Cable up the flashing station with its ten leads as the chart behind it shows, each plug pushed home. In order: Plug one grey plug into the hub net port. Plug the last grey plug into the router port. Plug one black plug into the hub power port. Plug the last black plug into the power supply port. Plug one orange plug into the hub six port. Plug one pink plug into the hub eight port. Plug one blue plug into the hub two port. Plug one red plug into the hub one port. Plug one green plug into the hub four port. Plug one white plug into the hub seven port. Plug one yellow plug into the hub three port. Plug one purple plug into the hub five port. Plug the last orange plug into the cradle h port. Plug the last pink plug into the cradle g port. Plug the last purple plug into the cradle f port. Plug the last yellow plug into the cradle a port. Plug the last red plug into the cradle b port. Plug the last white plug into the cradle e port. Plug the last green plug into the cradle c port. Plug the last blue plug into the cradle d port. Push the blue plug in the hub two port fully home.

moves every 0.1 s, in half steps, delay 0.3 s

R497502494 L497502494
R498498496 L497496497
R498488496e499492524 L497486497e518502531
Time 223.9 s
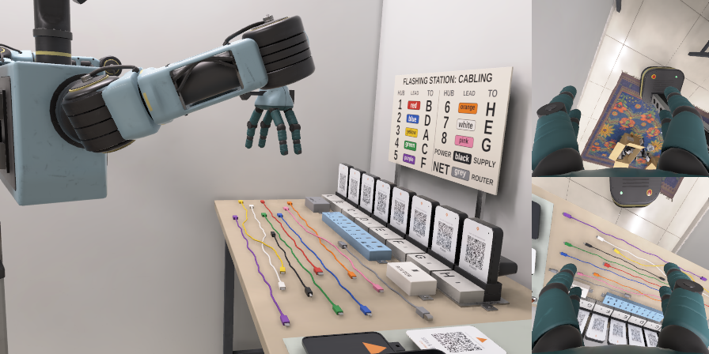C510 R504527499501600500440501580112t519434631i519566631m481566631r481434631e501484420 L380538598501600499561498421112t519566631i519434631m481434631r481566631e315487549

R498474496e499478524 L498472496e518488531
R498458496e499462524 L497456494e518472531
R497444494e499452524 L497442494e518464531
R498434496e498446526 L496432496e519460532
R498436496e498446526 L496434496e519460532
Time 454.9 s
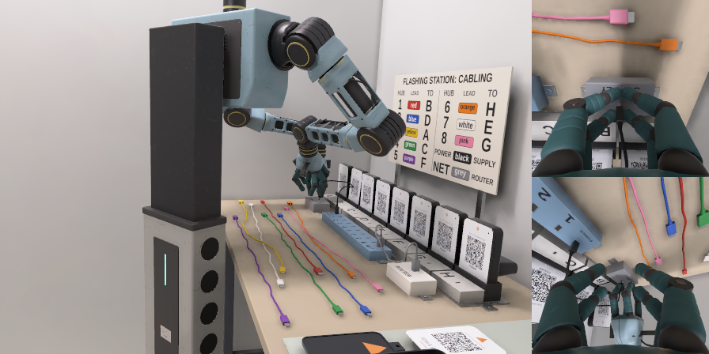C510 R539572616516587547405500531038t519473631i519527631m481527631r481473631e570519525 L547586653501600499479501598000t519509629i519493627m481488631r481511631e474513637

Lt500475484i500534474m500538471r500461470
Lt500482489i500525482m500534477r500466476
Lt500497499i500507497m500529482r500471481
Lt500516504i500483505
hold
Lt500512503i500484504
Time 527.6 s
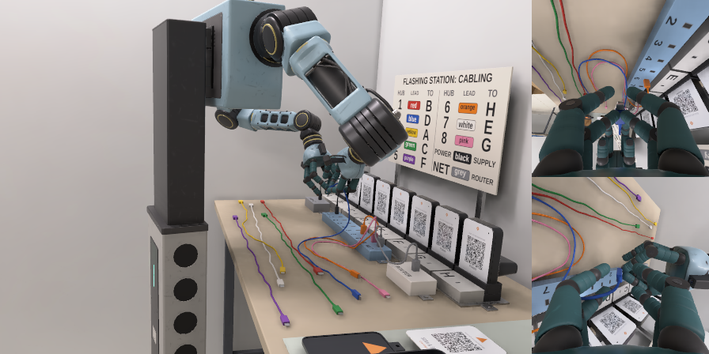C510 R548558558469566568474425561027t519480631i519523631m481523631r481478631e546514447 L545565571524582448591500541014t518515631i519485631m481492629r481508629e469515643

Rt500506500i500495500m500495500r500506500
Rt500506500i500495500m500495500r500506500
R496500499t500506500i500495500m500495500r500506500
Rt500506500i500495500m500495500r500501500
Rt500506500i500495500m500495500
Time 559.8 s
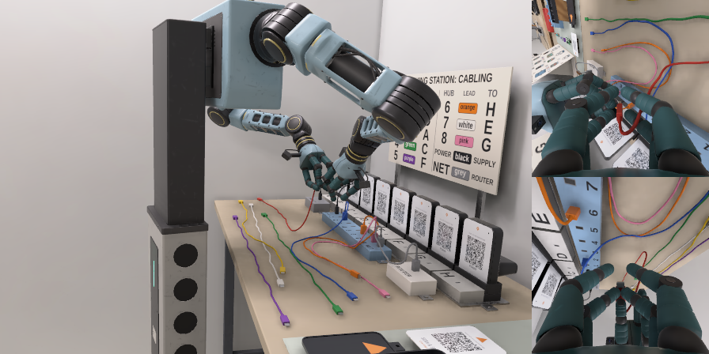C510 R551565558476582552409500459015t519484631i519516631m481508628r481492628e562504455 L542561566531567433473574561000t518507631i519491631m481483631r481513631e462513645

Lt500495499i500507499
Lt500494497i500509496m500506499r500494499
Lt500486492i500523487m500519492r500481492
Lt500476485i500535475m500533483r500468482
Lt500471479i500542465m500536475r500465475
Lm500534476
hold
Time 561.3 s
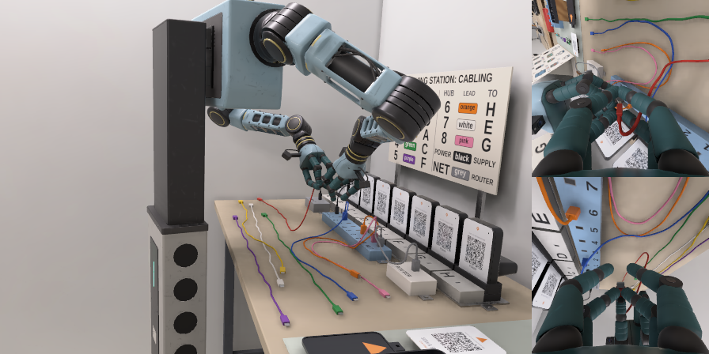C510 R551565558476582552409500459017t519483631i519516631m481509628r481492628e562504455 L542561566531567433473574561000t519502631i519494632m481490629r481508629e462513645

Rm500509502r500491502
hold
Rm500503501
R500496497
R503492491
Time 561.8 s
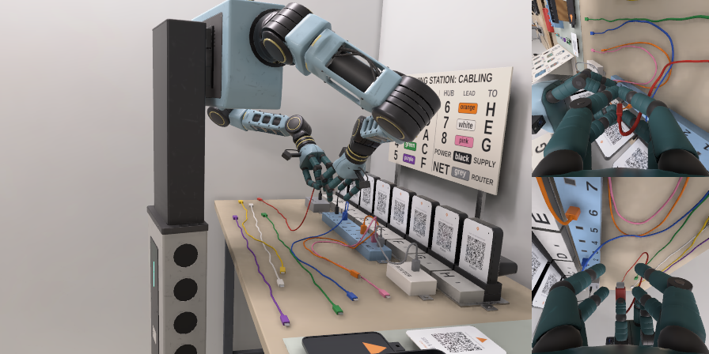C510 R551565558476582552409500459038t519473631i519527631m481525630r481475630e562504455 L542561566531567433473574561000t519502631i519494632m481490629r481508629e462513645

R506486481
R513478468
R518476454496500499500 L499498499503502500500
R522478441490500496500 L497496500507504501500
R527486427480500489500 L497496503516508504500
R532496413470500485500 L496494504524512506500
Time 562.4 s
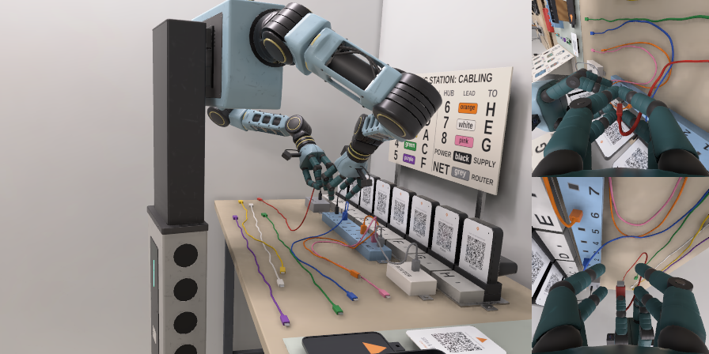C510 R552563556476582552409500459038t519473631i519527631m481527631r481473631e562502452 L542561566531567432473574561000t519502631i519494632m481490629r481508629e462513645

R536502403461498483500 L496494507531514507500
R540506395455500480500 L493492507534516507500
R536508405457500482500 L493492507536516509500
R530506421466500484500 L495490509537518507500
R519504447476500488500 L495492509538518509500
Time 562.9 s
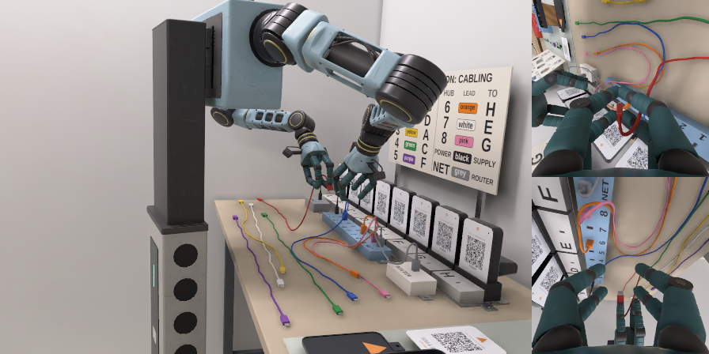C510 R558561541482590541409500459038t519473631i519527631m481527631r481473631e561494444 L542561567526575439475566571000t519502631i519494632m481490629r481508629e466513645

R509502470 L495492509538518509500
R504502487 L495492509534516507500
L496492507527512506500
L496494504517508505500
L497498503510504504500
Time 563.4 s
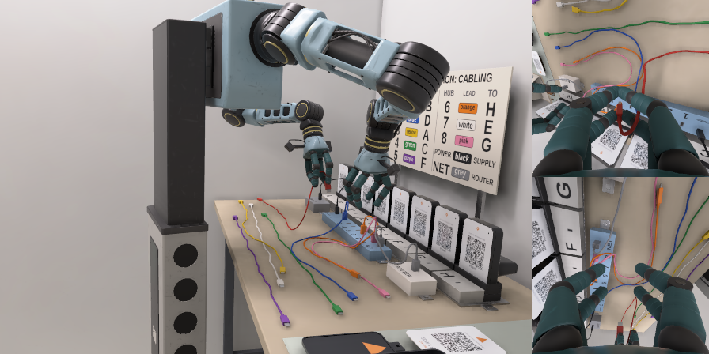C510 R564562526491597521409501459038t519473631i519527631m481527631r481473631e560490441 L541560569515589457482545587000t519502631i519494632m481490629r481508629e475513644

hold
L497500500
hold
hold
B500499505
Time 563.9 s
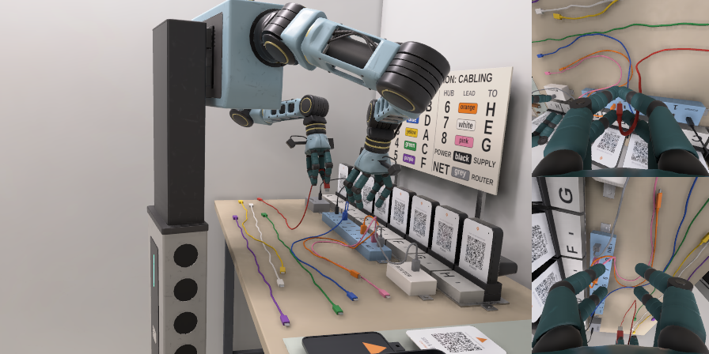C510 R564562526492598519409501459038t519473631i519527631m481527631r481473631e560490441 L541559570510594468486533593000t519502631i519494632m481490629r481508629e481513642

B498496519
B497493537
B496490551
B496489557
B495489553
B496492540
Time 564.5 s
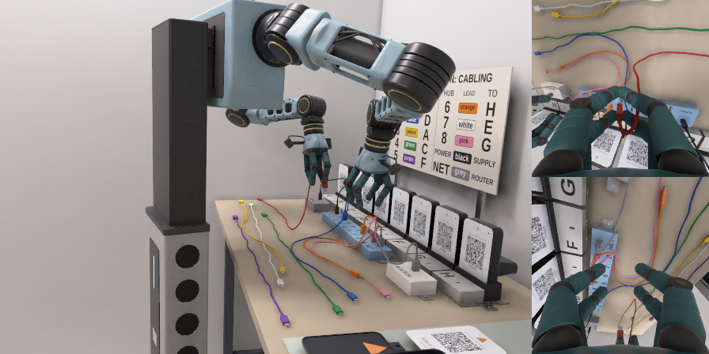C510 R564562529491598519411501455038t519473631i519527631m481527631r481473631e564490444 L538559572511594469481533592000t519502631i519494632m481490629r481508629e476513641

B498496521
hold
hold
hold
hold
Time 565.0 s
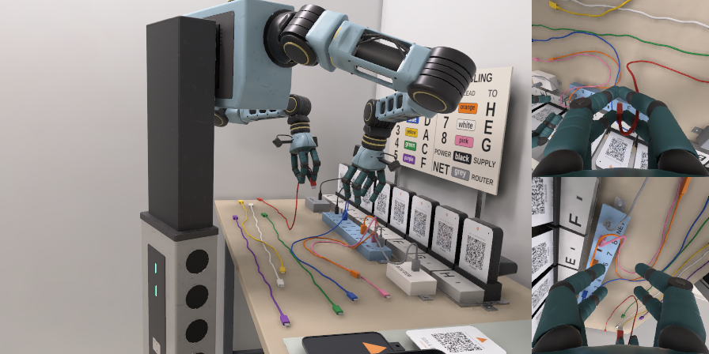C510 R564562538488598517419501441038t519473631i519527631m481527631r481473631e577491455 L531559577516594471467533588000t519502631i519494632m481490629r481508629e459513635

hold
R493502504503506500500 L507502512506502503500
R491504513504514501500 L521504530511506505500
R484510526509526503500 L542508558522512509500
R480514533513538501500 L558512579532516513500
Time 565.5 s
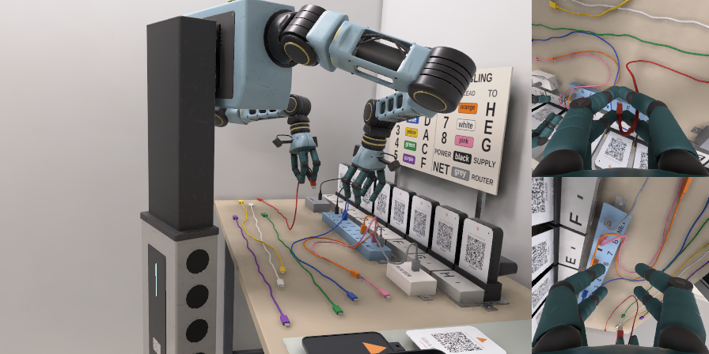C510 R564562539488598517419501441038t519473631i519527631m481527631r481473631e577490455 L531559577516594471467533588000t519502631i519494632m481490629r481508629e459513635

R474518539517544502500 L568516594537520516500
R472518542517548502500 L571522594537520516500
R470518543519548504500 L564542581532516513500
R469518545519550504500 L552564562524512509500
R469518545517550502500 L540582540516506507500
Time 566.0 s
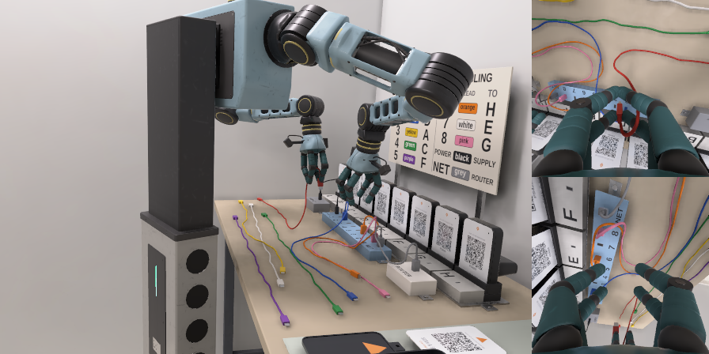C510 R561564544491596525410503457038t519473631i519527631m481527631r481473631e577493456 L540561589508598484472517594000t519502631i519494632m481490629r481508629e469510635

R469518545517550502500 L530586523
R469518545517548502500 L524574512
R470518543519548504500 L520554505
R470518543519548504500 L514534502t500475483i500538469m500531480r500470479
R472518542517548502500 L508520500t500481488i500531478m500523487r500477486
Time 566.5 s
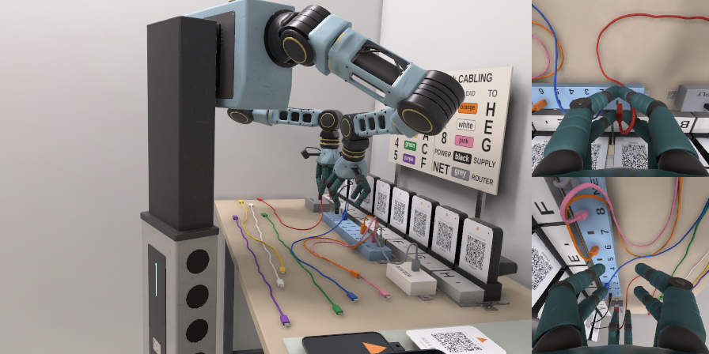C510 R556568553500593537401504490038t519473631i519527631m481527631r481473631e574502460 L550574601499600499479501598000t519502631i519494632m481490629r481508629e480510630

R474516536514540502500 L503510500t500480487i500532477m500524486r500476485
R480510528511532500500 L501504499t500474480i500541465m500533476r500467475
R486506517
R493502507 Lt500473481r500467476
hold
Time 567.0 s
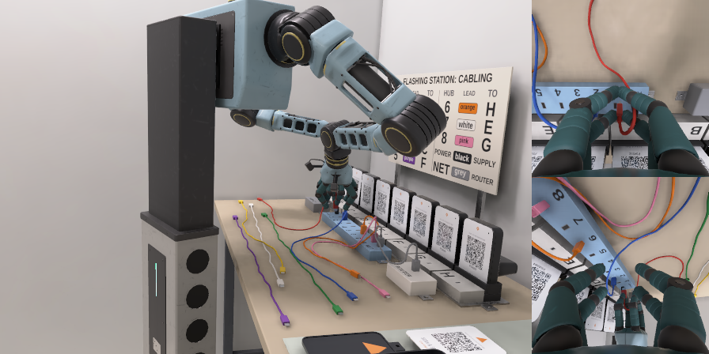C510 R551572562512588546403501523038t519473631i519527631m481527631r481473631e569512465 L554582602499600500479500598000t518503631i519493632m481490629r481508629e483512627

hold
R499500499501500501500
hold
hold
hold
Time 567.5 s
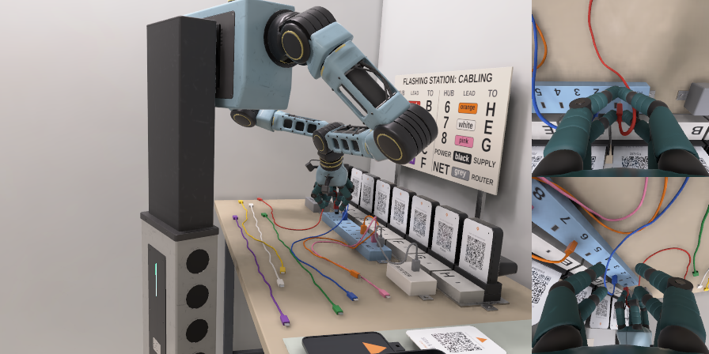C510 R550573564516587547405500531038t519473631i519527631m481527631r481473631e567516467 L554582602500600500479500598000t518502630i519493632m481490629r481508629e483512626

hold
hold
L499498501
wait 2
L497500500
hold
L500500500
L504502498499502499500
L506502497
L508504497497502497500
L508506497
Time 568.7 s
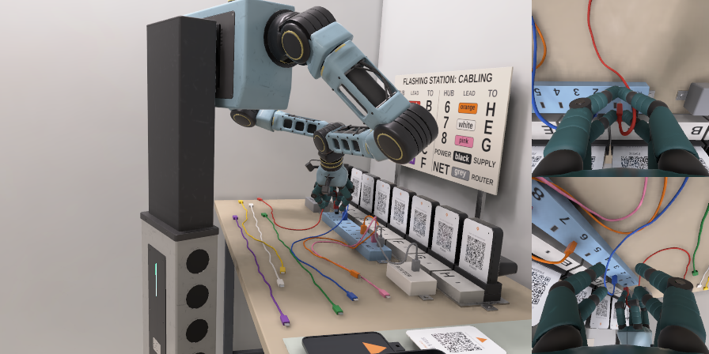C510 R550573564515586548405500531038t519473631i519527631m481527631r481473631e567515467 L554582602500600500479500598000t518502630i519493632m481490629r481508629e483512626

R497498500 L508506497
L510506495497500497500
L508506497
L508506497
L504508498
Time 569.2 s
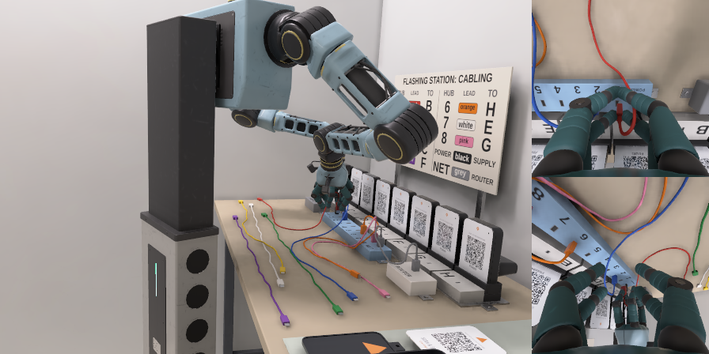C510 R550573564515586548405500531038t519473631i519527631m481527631r481473631e567515467 L556583602501600499480502598000t518502630i519493632m481490629r481508629e484512625

L501510499
L499512499
L499514499
L499514499
L497514500
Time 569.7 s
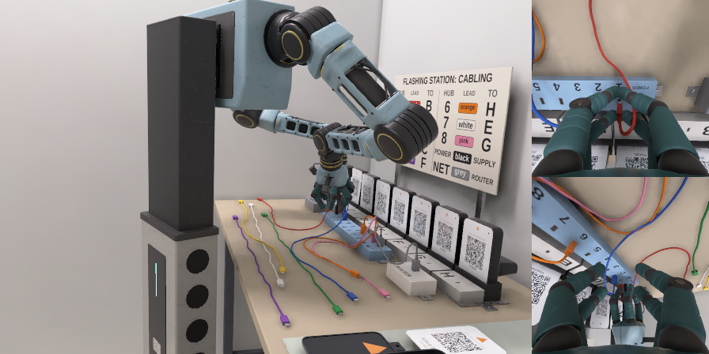C510 R550573564515586548405500531038t519473631i519527631m481527631r481473631e567515467 L558585601501600497480503598000t518502630i519493632m481490629r481508629e485512624

L497514500m500533477
L497516500
L499518501
L499522501
L497522500
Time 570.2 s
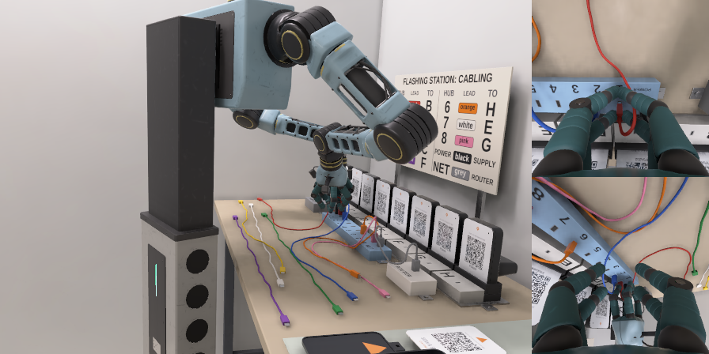C510 R550573564515586548405500531038t519473631i519527631m481527631r481473631e567515467 L558587601502600498480503598000t518502630i519493632m481490629r481508629e485513623

L496522502
L496518502
L496516502
hold
hold
